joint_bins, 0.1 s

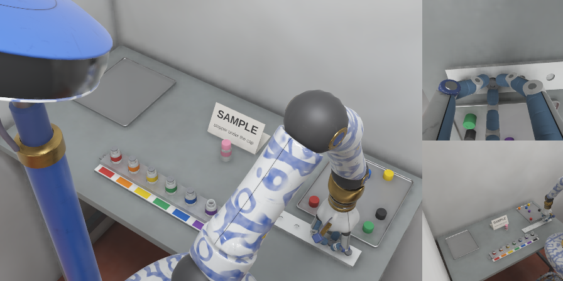R joints 22 33 8 120 -9 27 -62, 438 -103 25, 0 0 -100, 58 82 0, 13, tips 0 -14 146, 13 7 146, -13 8 146. Torso joints 574. Base. Camera -327 -278 1134, 57 39 -72, 55 -83 0

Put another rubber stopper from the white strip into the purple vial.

128 128 128 128 128 128 128 0 128 128 128 128 128 128 128 128 128 128 128 128 128
